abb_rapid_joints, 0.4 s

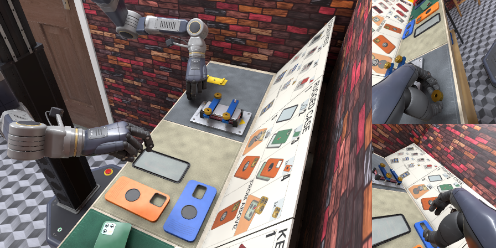R joints 55 -6 -33 116 57 -77 -61, 437 -139 143, 39 35 -85, 63 57 53, 37, tips 15 20 125, 24 73 125, 6 73 125, -10 40 66, -21 39 59. L joints 90 40 -87 90 76 -81 -75, 384 293 16, 0 0 -100, -34 94 0, 20, tips 15 -29 124, 23 -64 125, 6 -64 125, -10 -41 65, -21 -39 58. Torso joints 609. Base. Camera 755 -508 635, -34 67 -66, 91 42 -3
T_ROB_R: MoveAbsJ [55.3,-6.3,-32.7,116.2,57.3,-76.7,-61.1], vmax, fine, tool0;
T_ROB_R: g_MoveTo 37.4;
T_ROB_R: Set_thumb [15.2,20.2,124.7];
T_ROB_R: Set_index [23.7,72.7,125.2];
T_ROB_R: Set_middle [6.0,72.6,125.2];
T_ROB_R: Set_ring [-9.7,40.1,66.4];
T_ROB_R: Set_little [-21.0,38.7,59.4];
T_ROB_L: MoveAbsJ [90.5,40.1,-87.1,89.9,75.5,-81.2,-75.1], vmax, fine, tool0;
T_ROB_L: g_MoveTo 20.0;
T_ROB_L: Set_thumb [15.0,-29.1,124.0];
T_ROB_L: Set_index [23.4,-64.5,125.3];
T_ROB_L: Set_middle [6.3,-63.6,124.9];
T_ROB_L: Set_ring [-10.1,-40.7,64.6];
T_ROB_L: Set_little [-21.5,-39.4,58.2];
Set_torso [609.3];
Set_base [0.0,0.0,0.0];

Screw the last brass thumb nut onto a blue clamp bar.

T_ROB_R: g_MoveTo 37.1;
T_ROB_R: Set_thumb [15.3,20.3,124.7];
T_ROB_R: Set_ring [-9.8,40.9,66.0];
T_ROB_R: Set_little [-20.7,38.8,59.4];
T_ROB_L: MoveAbsJ [90.2,41.2,-85.9,91.9,76.4,-82.7,-73.2], vmax, fine, tool0;
T_ROB_L: g_MoveTo 5.0;
T_ROB_L: Set_thumb [16.1,-36.9,122.4];
T_ROB_L: Set_index [23.5,-59.5,124.3];
T_ROB_L: Set_middle [6.2,-59.3,123.4];
T_ROB_L: Set_ring [-10.1,-40.7,60.2];
T_ROB_L: Set_little [-20.9,-39.4,54.4];
